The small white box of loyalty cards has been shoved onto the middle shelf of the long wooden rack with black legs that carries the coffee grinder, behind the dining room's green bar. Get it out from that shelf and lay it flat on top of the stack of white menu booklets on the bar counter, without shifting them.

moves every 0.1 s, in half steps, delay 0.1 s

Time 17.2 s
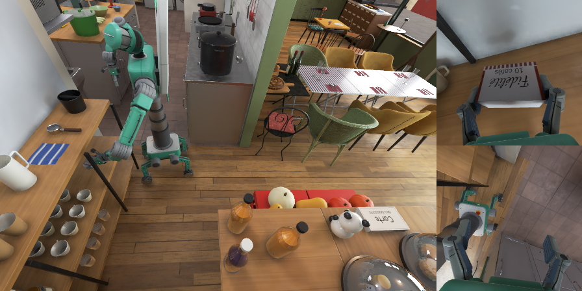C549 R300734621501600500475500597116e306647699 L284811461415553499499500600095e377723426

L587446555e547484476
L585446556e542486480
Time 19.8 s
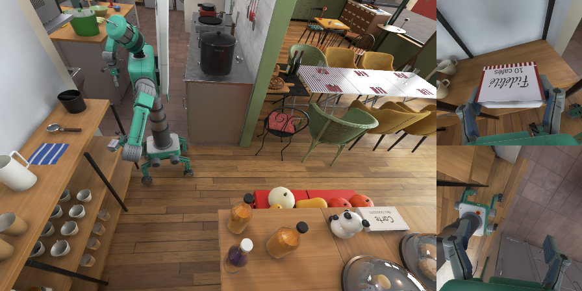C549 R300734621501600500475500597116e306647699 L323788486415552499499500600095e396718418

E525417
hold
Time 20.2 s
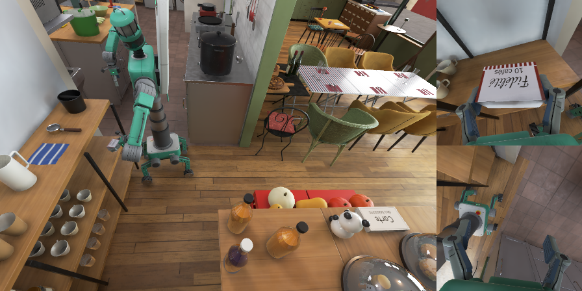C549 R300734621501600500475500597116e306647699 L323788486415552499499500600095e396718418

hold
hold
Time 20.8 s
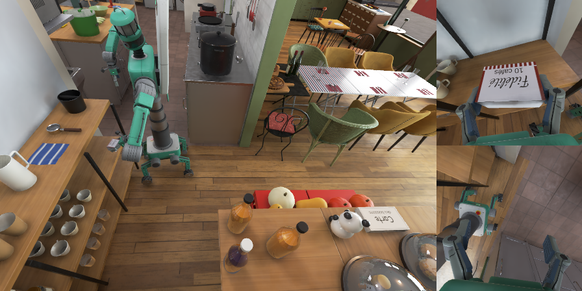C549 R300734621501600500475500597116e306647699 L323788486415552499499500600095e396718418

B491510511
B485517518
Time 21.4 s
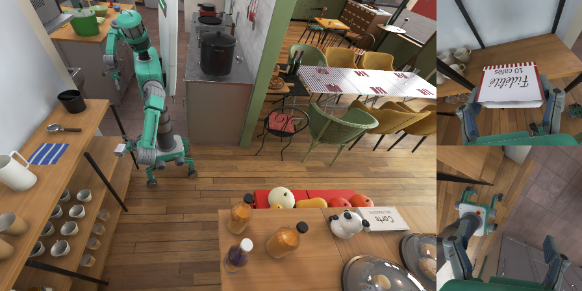C549 R308734605501600500467500594116e307647684 L343788473415553492490500600095e417718411

B462542547
B458545551
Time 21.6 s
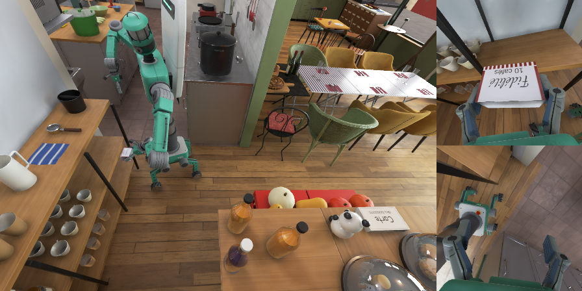C549 R315734593501600500461500592116e309647673 L358788464416553486484500599095e435718407

B455548555
B452550558
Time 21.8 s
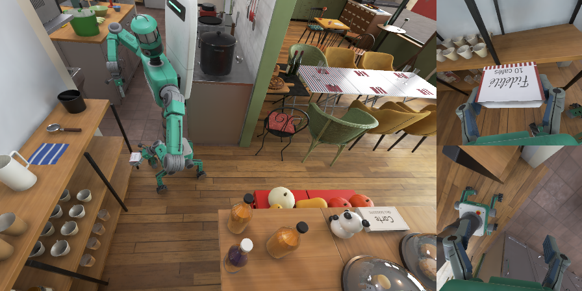C549 R324734580501600500454500589116e312647660 L377788454417553480477500597095e457718404

B451553560
B449554561
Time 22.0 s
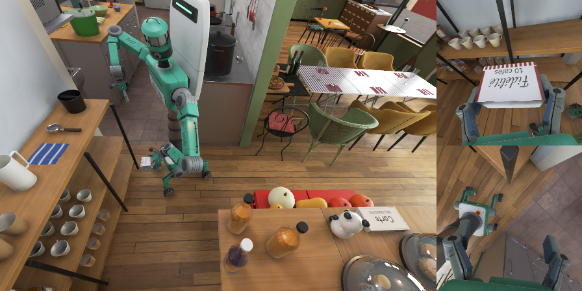C549 R336734567501600500447500585116e316647646 L399788446419553473468500595095e482718403

B449555562
B449554563
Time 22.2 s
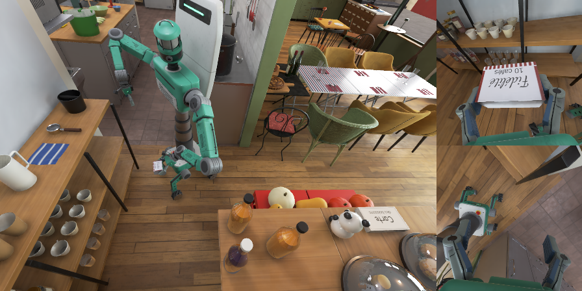C549 R349734553501600501439500579116e323647631 L423788438422553466460500592095e509718403

B449554562
B450553560
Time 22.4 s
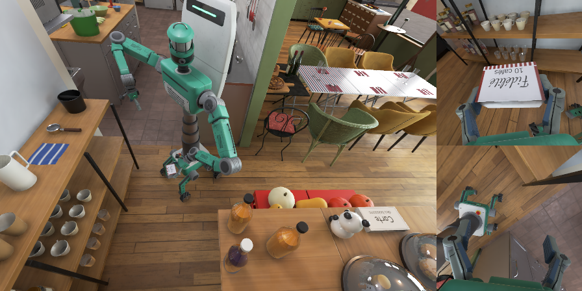C549 R364734541501600501432500574116e330647616 L447788433425552459452500588095e537718406

B452551558
B455548555
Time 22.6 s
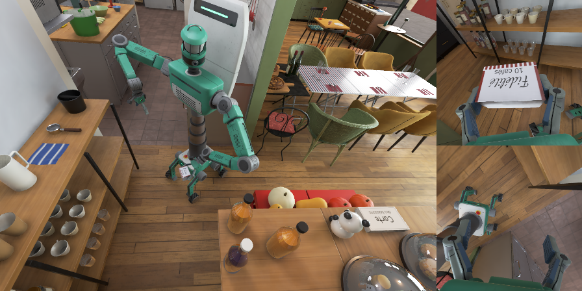C549 R379734530500600501426500568116e339647602 L471788430429552453445500583095e563718411

B459545551
B462542547
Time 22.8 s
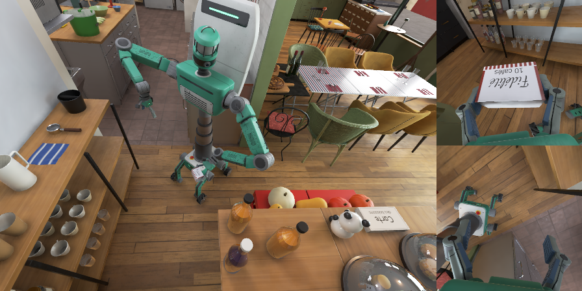C549 R393734522500600501421500561116e348647590 L493788430433552448438500579095e587718418

B466538542
B470533536
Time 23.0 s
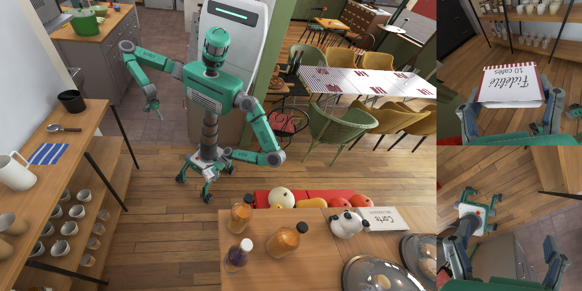C549 R406734516500600501417500556116e356647581 L512788430437552443433500574095e606718425

B476527530
B481522525
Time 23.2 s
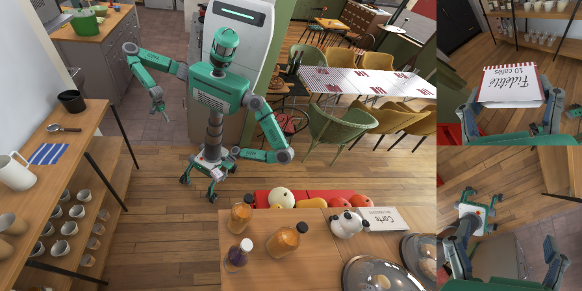C549 R416734512500600501415500552116e364647574 L526788432439552440430500571095e622718432

B486516518
B491510512
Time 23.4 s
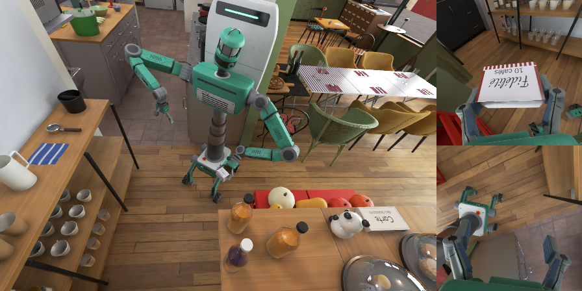C549 R422734509500600501413500549116e369647569 L535788433442552438427500568095e632718437

B496504505
hold
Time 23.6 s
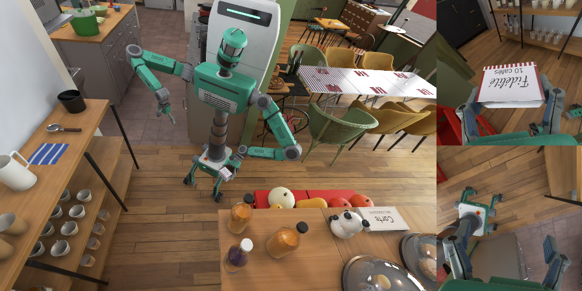C549 R425734509500600501412500548116e371648567 L539788434442552437426500567095e637718440

hold
hold
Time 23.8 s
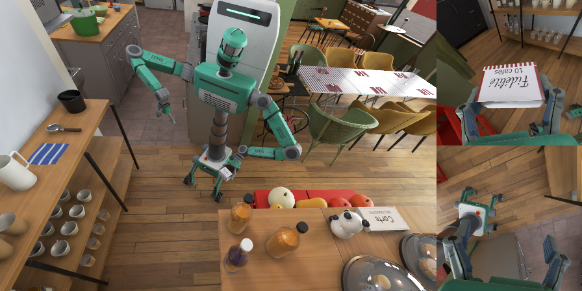C549 R424734509500600501412500548116e371648567 L538788434443552437426500567095e637718440

hold
hold
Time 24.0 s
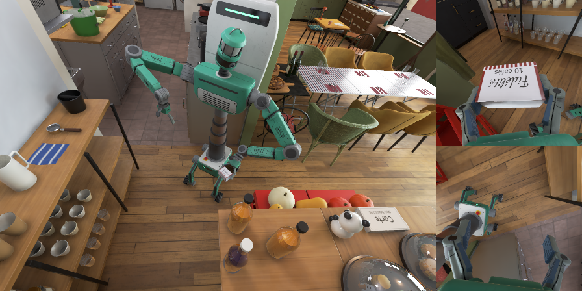C549 R424734509501600501412500548116e371647567 L538788434443552437426500567095e637718440

hold
hold
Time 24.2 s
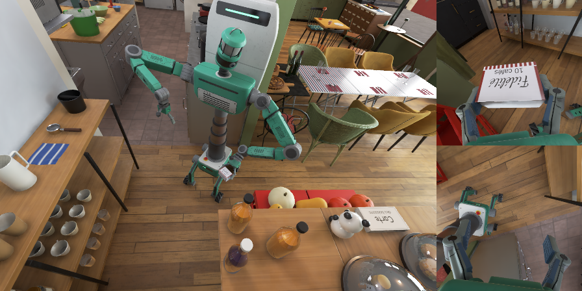C549 R424734509500600501412500548116e371647566 L538788434443552437426500567095e638718440

hold
L491470487
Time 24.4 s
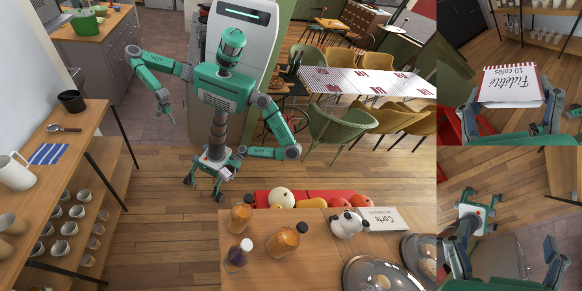C549 R424734509500600501412500548116e372647566 L538788434443552437426500567095e638718440

L480440468
L471418454500498500500
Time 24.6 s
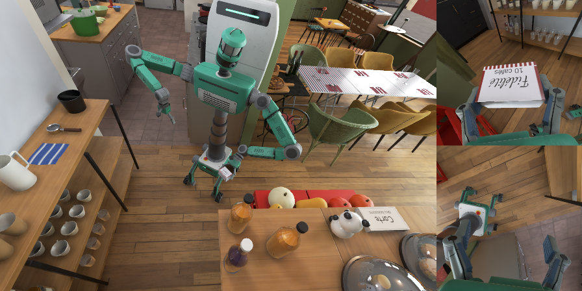C549 R424734509500600501412500548116e371647566 L537784432443552437426500567095e638717439

L469412451
L469408451
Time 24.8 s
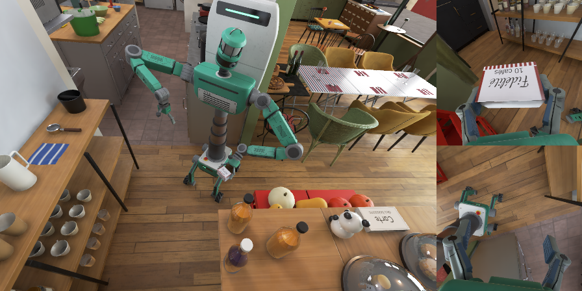C549 R424734509500600501412500548116e371647566 L534776427443553437426500567095e638713437

L467406450
L467406450500498500500e489464472
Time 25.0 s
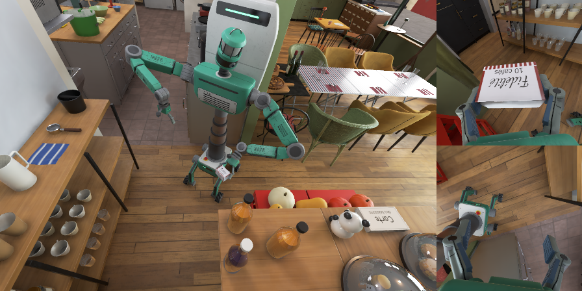C549 R424734509500600501412500548116e371647566 L531767421443553437426500567095e637709434

L468406448e488464474
L469408451e484464474
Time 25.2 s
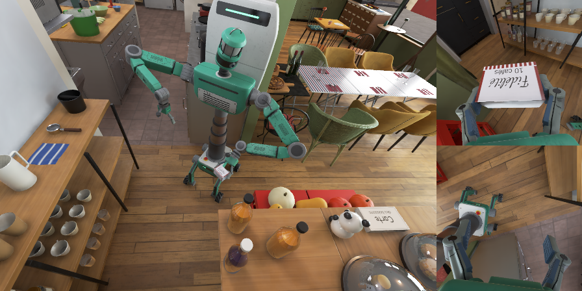C549 R424734509500600501412500548116e371647566 L527757416444553436425500566095e636705431

L468406448e479462474
L467408450500498500500
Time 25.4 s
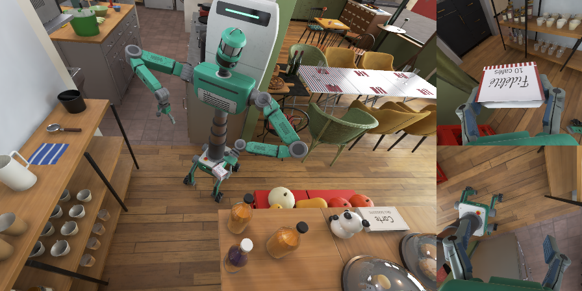C549 R424734509500600501412500548116e371647566 L524748411444553436425500566095e635701428

L468408448
L467408450
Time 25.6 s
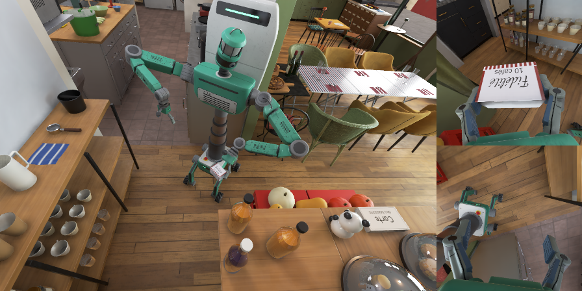C549 R424734509500600501412500548116e371647566 L520738405444553436424500565095e633697425

L467406450
L469406451500498500500
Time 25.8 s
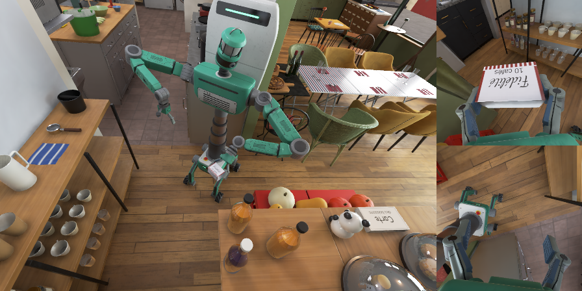C549 R424734509500600501412500548116e371647566 L517729400444553436424500565095e630693422

L469406449
L468406448e466468479
